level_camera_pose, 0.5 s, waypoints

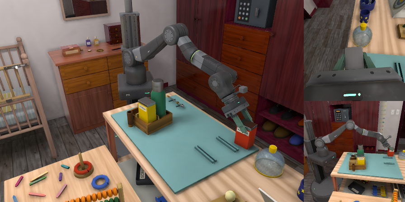R 375 583 823, 45 71 -54, -77 0 -63, 51. Camera 1468, -2 47 88, 100 4 0
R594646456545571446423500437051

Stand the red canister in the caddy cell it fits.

R575624453545571446423500437043
